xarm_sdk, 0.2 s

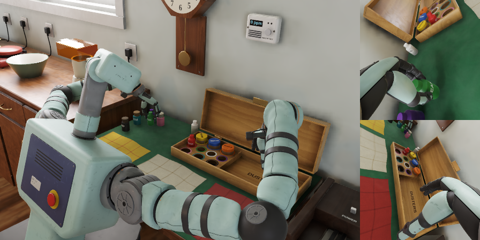R 480 -349 203, 0 0 -100, 70 72 0, 81, tips 13 -10 103, 18 89 104, 3 90 105. L 634 288 63, 0 0 -100, -56 83 0, 24, tips 12 -21 104, 18 -57 105, 3 -58 105. Base. Camera -282 -744 733, 66 61 -45, 68 -73 0
right.set_servo_cartesian([480.5, -348.7, 202.5, 179.9, 0.1, 135.9])
right.set_gripper_position(850)
right.move_thumb(12.6, -10.4, 103.3)
right.move_index(17.8, 89.0, 104.3)
right.move_middle(3.4, 89.6, 105.3)
left.set_servo_cartesian([633.7, 288.1, 63.4, -180.0, -0.1, -146.1])
left.set_gripper_position(250)
left.move_thumb(12.5, -20.9, 104.2)
left.move_index(18.0, -56.9, 105.2)
left.move_middle(2.9, -57.5, 105.4)
base.move(0.0, 0.0, 0.0)

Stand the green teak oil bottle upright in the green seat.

right.set_servo_cartesian([480.4, -348.9, 202.5, 179.9, 0.1, 135.9])
left.set_servo_cartesian([633.8, 287.1, 96.8, -180.0, -0.1, -146.0])
left.set_gripper_position(96)
left.move_thumb(12.8, -29.6, 102.1)
left.move_index(17.6, -51.8, 104.1)
left.move_middle(3.3, -54.2, 103.5)
base.move(-0.1, 0.1, 0.0)
